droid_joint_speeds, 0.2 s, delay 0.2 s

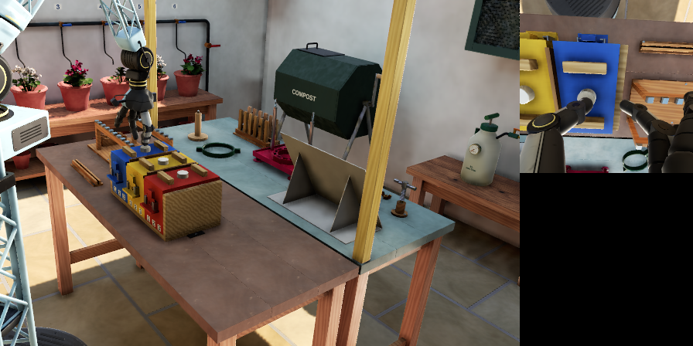R joints 17 36 -1 120 1 24 -72, 589 -175 212, 0 0 -100, 61 79 0, 46, tips 0 -36 175, 30 124 157, 0 34 178, -30 125 157. Torso joints 618. Base. Camera -967 -970 832, 90 20 -40, 25 -97 7

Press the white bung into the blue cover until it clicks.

[0.01, 0.08, 0.01, -0.03, 0.00, -0.02, -0.01, 0.70, 0.000, 0.000, 0.000, 0.000, 0.000, 0.000, 0.000, 0.000, 0.000, 0.000, 0.000, 0.000, 0.000, 0.000, 0.000, 0.00]
